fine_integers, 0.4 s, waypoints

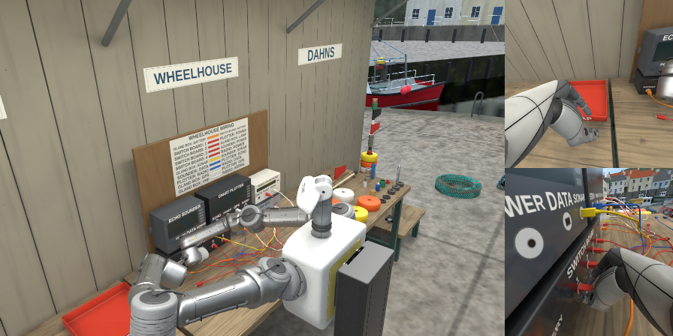R 789 -18 46, 64 -3 -77, -5 -100 0, 4, tips 16 37 134, 17 66 135, 7 48 68, -11 47 60. L 500 345 252, 17 -39 -91, -91 -41 0, 16, tips 15 -28 134, 16 -74 135, 7 -47 80, -11 -44 71. Base. Camera -442 903 1168, 61 -69 -38, -76 -65 -3
78924,-1757,4567,29372,-730,10618,373,1644,3740,13356,1679,6631,13517,726,4834,6792,-1097,4688,6004,50028,34468,25157,23990,-15487,5261,1605,1488,-2835,13441,1648,-7386,13502,708,-4734,7997,-1079,-4368,7093,0,0,0

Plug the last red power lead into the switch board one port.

77975,-1736,5856,29369,-708,10640,1699,1442,2725,13352,1579,7581,13524,725,4683,7401,-1096,4427,6613,49885,34466,25227,23982,-15489,5289,1594,1514,-2835,13444,1639,-7355,13500,703,-4752,8008,-1078,-4355,7036,0,0,0
